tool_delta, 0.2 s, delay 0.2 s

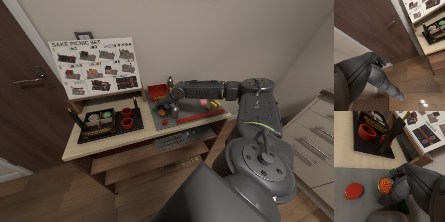R -26 473 506, 0 100 0, -89 0 45, 42, tips 12 2 104, 13 77 106, 5 37 62, -9 34 56, -18 33 50. L -506 169 -36, 0 100 0, 67 0 -74, 81, tips 13 10 103, 18 -89 104, 3 -90 105, -11 -90 102, -24 -88 86. Base. Head -42 43. Camera 1331, 0 68 73, 100 0 0

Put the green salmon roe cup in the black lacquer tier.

R500500501500500500488t500508500i500491500m500500499r500500500l500500500 L500500500 B500500500 E501500
